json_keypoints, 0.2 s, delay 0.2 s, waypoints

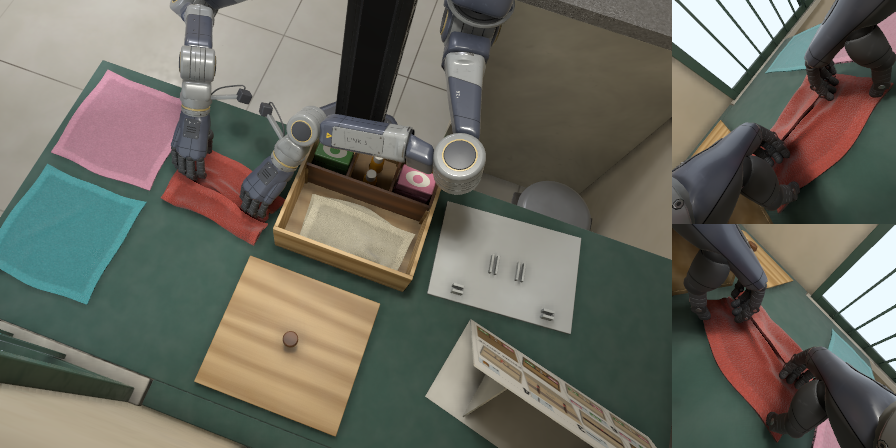R 428 -253 17, 2 -1 -100, 99 15 2, 50, tips 14 12 124, 21 76 125, 4 76 126, -13 75 122, -27 79 110. L 462 -99 17, 3 -1 -100, -86 51 -3, 35, tips 15 -19 124, 21 -70 125, 4 -69 125, -12 -71 122, -27 -71 109. Base. Camera 891 154 1130, -36 -6 -93, -33 94 7
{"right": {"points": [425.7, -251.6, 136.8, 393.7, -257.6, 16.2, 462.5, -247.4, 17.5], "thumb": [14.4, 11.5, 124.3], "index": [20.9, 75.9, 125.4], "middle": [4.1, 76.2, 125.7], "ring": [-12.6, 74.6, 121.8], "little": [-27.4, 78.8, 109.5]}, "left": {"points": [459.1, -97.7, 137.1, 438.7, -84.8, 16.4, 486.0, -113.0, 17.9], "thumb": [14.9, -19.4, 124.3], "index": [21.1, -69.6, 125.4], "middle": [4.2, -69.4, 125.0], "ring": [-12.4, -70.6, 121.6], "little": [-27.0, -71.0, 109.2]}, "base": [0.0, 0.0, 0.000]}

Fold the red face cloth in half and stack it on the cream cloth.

{"right": {"points": [425.8, -252.7, 134.0, 397.6, -258.3, 13.5, 458.8, -248.7, 14.6], "thumb": [15.4, 11.4, 124.3], "index": [20.9, 68.0, 125.5], "middle": [4.2, 67.4, 124.8], "ring": [-12.6, 66.4, 121.8], "little": [-27.4, 73.6, 109.5]}, "left": {"points": [460.4, -97.5, 133.6, 448.2, -89.8, 13.2, 477.7, -107.3, 14.0], "thumb": [14.7, -26.2, 124.5], "index": [21.1, -61.0, 125.6], "middle": [4.3, -63.2, 125.0], "ring": [-12.3, -62.5, 121.6], "little": [-27.0, -62.9, 109.2]}, "base": [-0.3, 0.5, 0.000]}
